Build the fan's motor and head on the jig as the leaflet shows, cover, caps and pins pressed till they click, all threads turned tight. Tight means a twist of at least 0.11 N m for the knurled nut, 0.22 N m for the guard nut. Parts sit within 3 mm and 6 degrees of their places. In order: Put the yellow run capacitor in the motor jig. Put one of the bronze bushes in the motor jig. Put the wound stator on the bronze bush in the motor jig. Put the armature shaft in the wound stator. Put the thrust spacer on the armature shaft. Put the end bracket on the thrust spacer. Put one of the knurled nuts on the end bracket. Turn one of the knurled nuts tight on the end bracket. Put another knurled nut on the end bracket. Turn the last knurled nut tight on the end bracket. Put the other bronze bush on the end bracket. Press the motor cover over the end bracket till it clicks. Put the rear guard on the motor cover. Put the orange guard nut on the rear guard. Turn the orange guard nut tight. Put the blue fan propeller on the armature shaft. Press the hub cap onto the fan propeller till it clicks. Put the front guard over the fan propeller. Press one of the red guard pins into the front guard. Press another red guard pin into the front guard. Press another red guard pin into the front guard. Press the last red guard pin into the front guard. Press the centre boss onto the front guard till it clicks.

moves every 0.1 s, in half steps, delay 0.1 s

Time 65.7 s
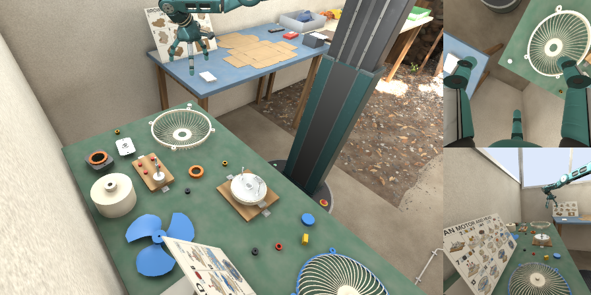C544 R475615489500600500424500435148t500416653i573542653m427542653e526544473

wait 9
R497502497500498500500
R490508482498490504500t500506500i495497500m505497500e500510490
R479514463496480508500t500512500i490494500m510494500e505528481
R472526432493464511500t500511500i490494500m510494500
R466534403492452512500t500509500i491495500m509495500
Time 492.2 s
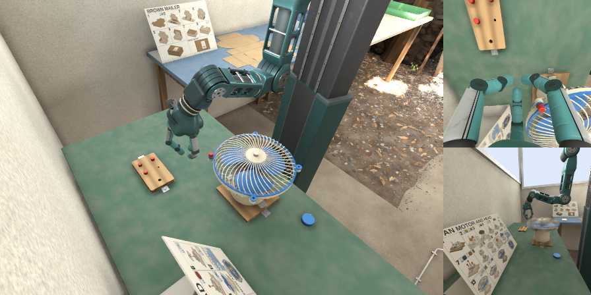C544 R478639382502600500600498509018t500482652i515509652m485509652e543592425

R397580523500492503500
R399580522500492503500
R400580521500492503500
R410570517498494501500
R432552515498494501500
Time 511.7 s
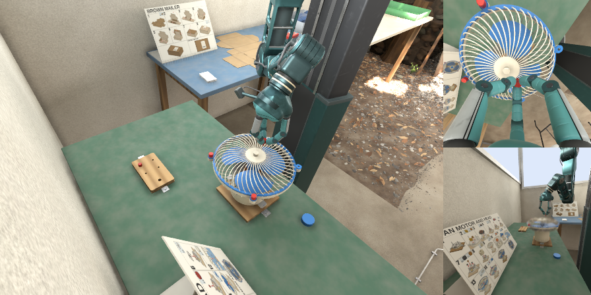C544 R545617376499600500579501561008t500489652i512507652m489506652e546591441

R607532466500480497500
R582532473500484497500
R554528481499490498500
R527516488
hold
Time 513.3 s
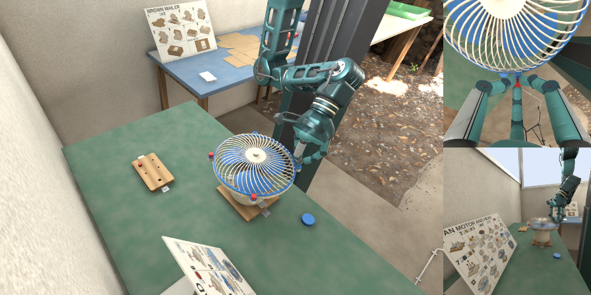C544 R566627369500600500570500571008t500489652i512507652m489506652e546592434

R500510500
R500510500
R500510500
R500510500
R500508500
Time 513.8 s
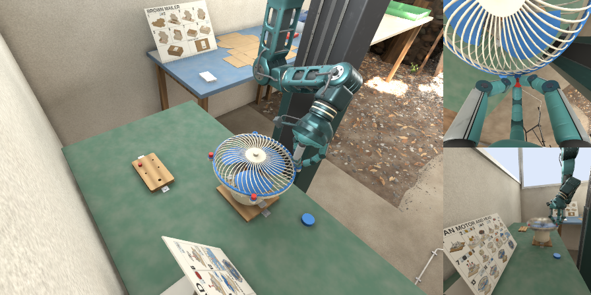C544 R566629369500600500570500571008t500489652i512507652m489506652e545592435

R500508500
hold
hold
hold
R500510500t500521487i474485480m526485480
R500514503t500532476i462478463m538478463
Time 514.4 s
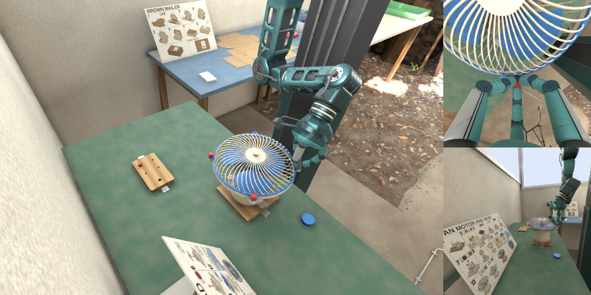C544 R566630369500600500570500571008t500489652i511507652m489506652e545592435

R500518503t500535472i459476457m541476457
R500518503
R498520504t500534473i460477458
R498524504i460477459
R499526506
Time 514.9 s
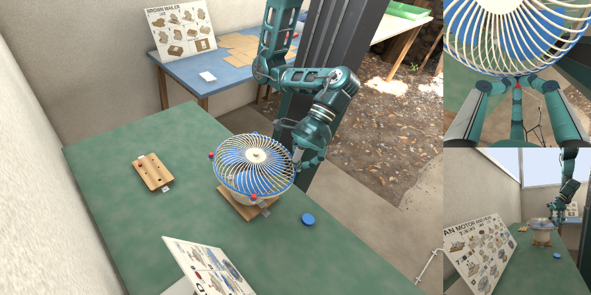C544 R566631369500600499570501571006t500490651i511506650m490506651e545592436

R499526506
R499526506
hold
hold
R500514503t500519489i476486483m524486483
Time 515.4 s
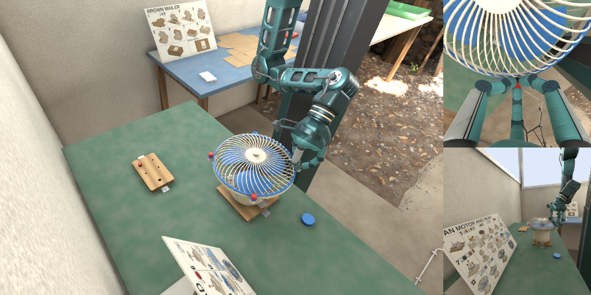C544 R566632369500600498570502571006t500490650i511506650m490506651e544592436

R500502500t500500501i499500500m501500500
R500500500t500499500i501500500m499500500
R497496500t500499500i501500500
R494472502502500499500t500499499i500500499m499501499
R485446504t500499499i500500499
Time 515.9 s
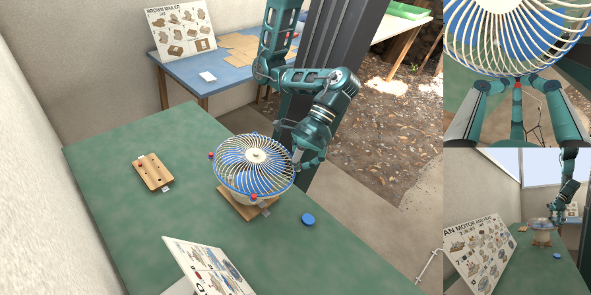C544 R566630370500600500570500571011t500488651i513507651m487507652e545592436

R452430511500508500500
R416432518500514500500t500497501i502501501m498501501
R385452525500518500500t500496501i502501501m498501501
R371474529501520502500t500496502i503501502m497501502
R365494532501520502500i502501501m498501501
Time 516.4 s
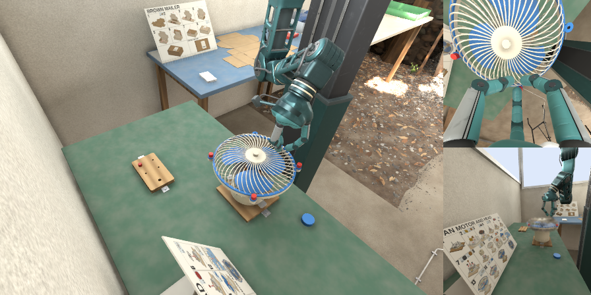C544 R544616374501600500578499563016t500484652i514508652m486508652e547591441

R365504532501520502500t500498501
R367512530500522503500
R367518527500522503500
R365528529500520503500
R365538529500520503500
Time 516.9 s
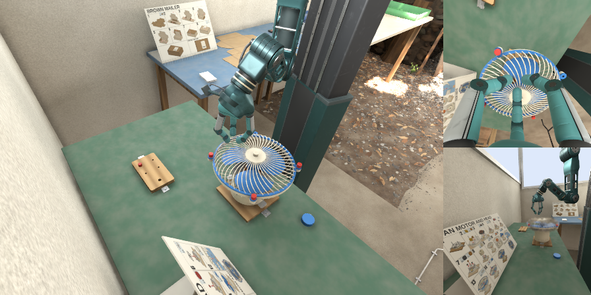C544 R510619382501600500588499547019t500482652i515509652m484509652e556591440

R371550529500520503500
R377558527500520503500
R381568526500518503500
R384574523501518502500
R385580525501518502500
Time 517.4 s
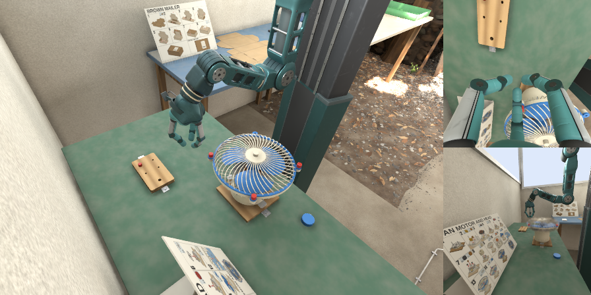C544 R479634389501600500595499532019t500482653i515509652m484509652e548592429

R387580524500518503500
R388582525500516503500
R390582524500516503500
R393582524500518503500
R399578522500516503500
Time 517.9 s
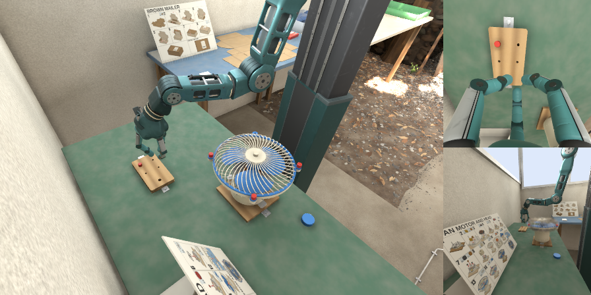C544 R450655395501600500599499517019t500482653i515509652m484509652e528589421

R418564517500512503500
R441546510500510503500
R470524504
R491508502
hold
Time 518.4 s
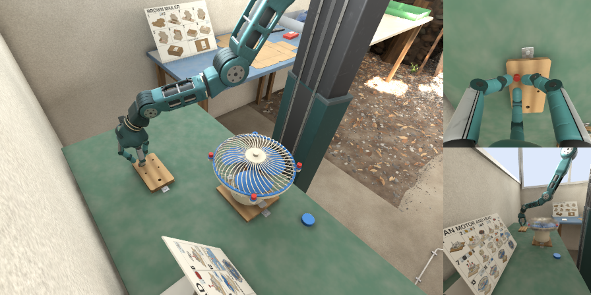C544 R437665398500600500600500510019t500482653i515509652m484509652e513584418

hold
hold
hold
hold
R499506498t500497500i503502500m497501500
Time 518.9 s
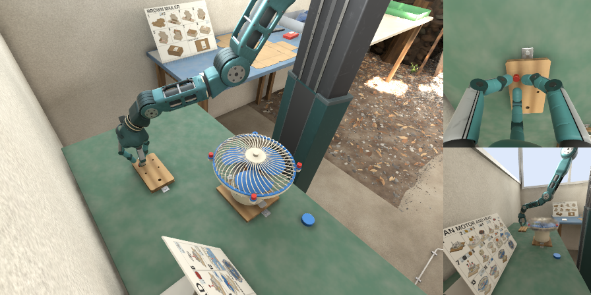C544 R437665398500600500599500510019t500482653i515509652m484509652e514584418

R499512498
R499522498
R499526498
R500518500
R500506500
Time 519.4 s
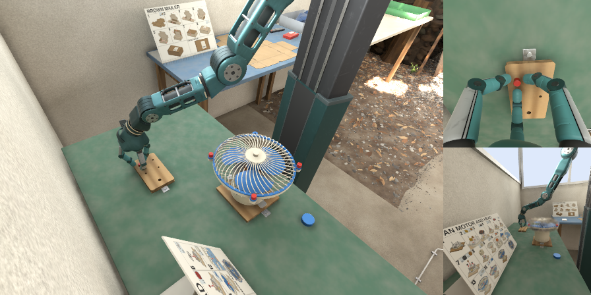C544 R437669397500600500599500510025t500479652i518511652m482510652e511582417

hold
hold
Rt500505500i496498500m504498500
hold
Rt500505500
Rt500505500i496498500m504498500
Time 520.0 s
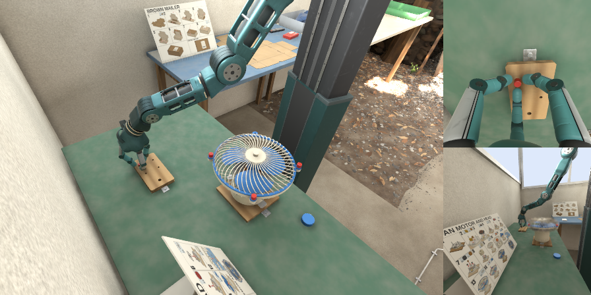C544 R437669397500600500599500510019t500483652i516509652m485509652e511582417

Rt500505500i496498500m504498500
Rt500505500i496498500m504498500
Rt500500499i495497500m501500500
Rt500499500
Ri494497499
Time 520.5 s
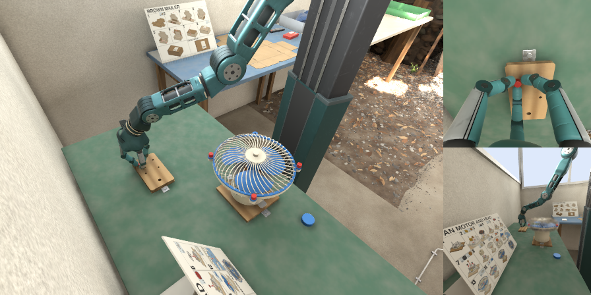C544 R437669398500600500599500510013t500486652i514508654m487507653e510582417

Ri494496499
Ri493496499
hold
Rt500502499i496497498m502499499
R501508494499500498500t500506498i492495495m507496497
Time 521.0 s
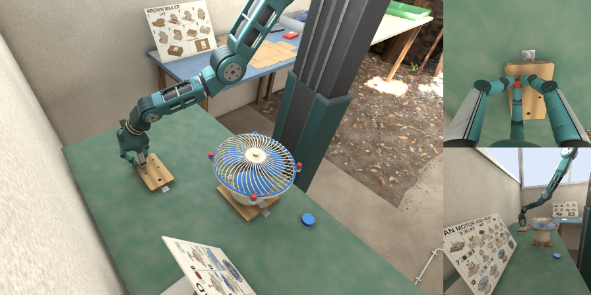C544 R437669398500600501599500510012t500486653i512507654m487507653e511582417

Rt500509496i488493492m511494494
R501506494
Ri489494494
hold
Ri490494495
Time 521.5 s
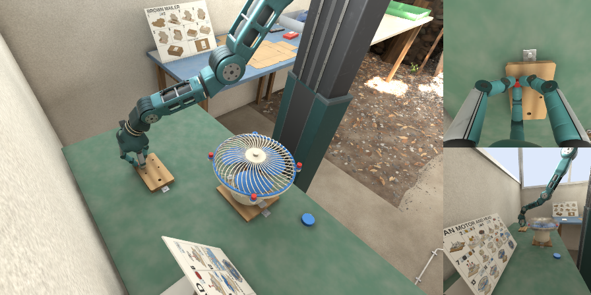C544 R437669397500600500599500510009t500488652i511506652m488507652e510582417

hold
hold
R502498499t500510495i485492492m514492492
R502492499t500512493i484491490m516491490
R500480500t500510495i486492492m514492492
R500472500t500508496i488493494m511494494
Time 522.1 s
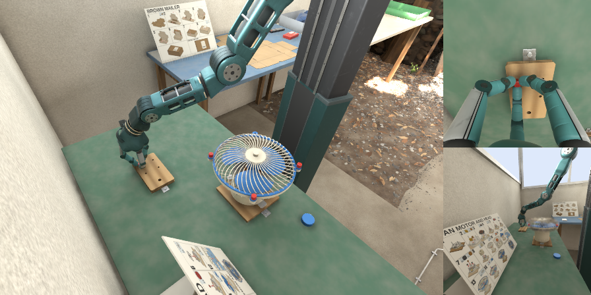C544 R437668397501600500599499510008t500488652i511506652m489506652e511583417

R500468500
R502472499
R500484500
hold
hold
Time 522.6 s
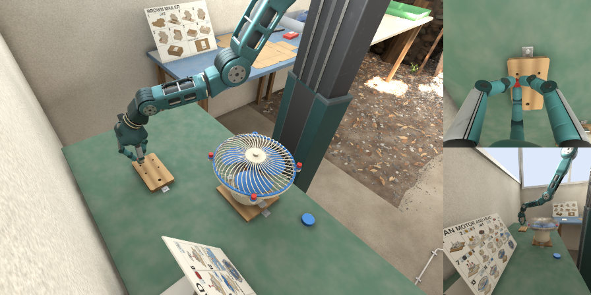C544 R437662397500600500599500510008t500488652i511506653m489507652e514584418

R500500500
B499500500
B491500500
B477500500
B461500500
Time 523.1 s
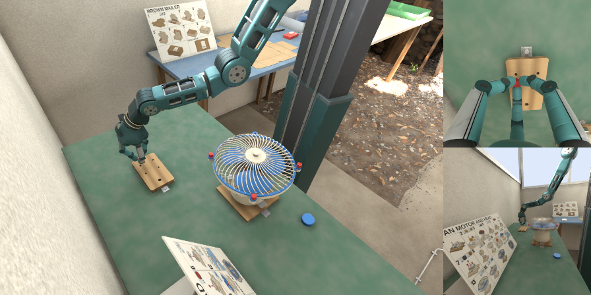C544 R439663398501600500599499510008t500488652i511506653m489507652e517584420

B449500500
B443500500
B444500499
B453500499
B466500500
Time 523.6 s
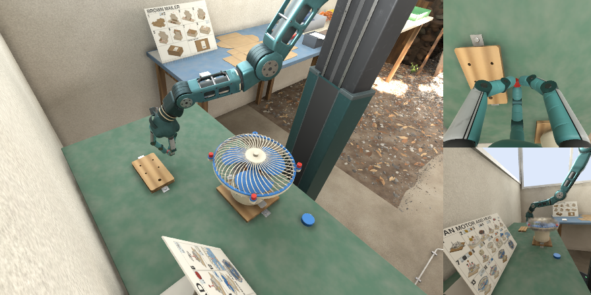C544 R466662410500600500599500510008t500488652i511506653m489507652e542584430

B482500500
Rt500509496i488494494m512494493
hold
hold
hold
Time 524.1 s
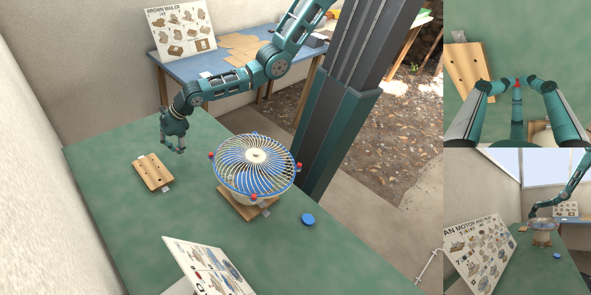C544 R468663411501600500599499510008t500488652i511506653m489506652e546584432

hold
hold
hold
hold
R522486498
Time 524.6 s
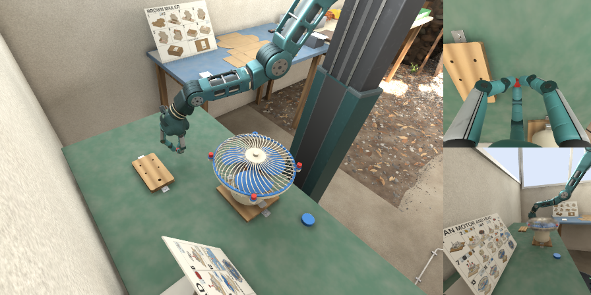C544 R469662411500600500599500510008t500488652i511506653m489506652e546584432

R549466496500498500500
R580446493500496500500t500510495i488493493m513493493
R597432492500496500500t500511494i486492492m514492491
R607426491500494500500t500512493i484492491m516492490
R606424490t500513493i484491490m517491489
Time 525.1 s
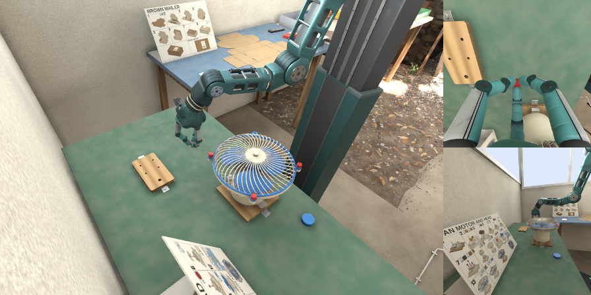C544 R489648410499600500599501513008t500488652i511506653m489506652e567591437

R608426489500496497500m517491490
R609426490500494497500m517491490
R612426490
R612428490500494497500
R613444489500494497500
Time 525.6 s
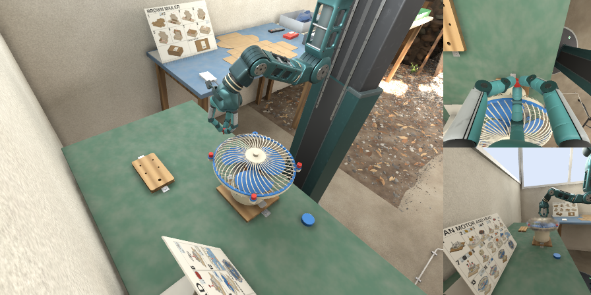C544 R520627407500600500598500518008t500488652i511506653m489506652e586592446

R610462489
R589482491499496498500
R561494496
R532502497
R512502498502500499500t500509495i489494494m512494493
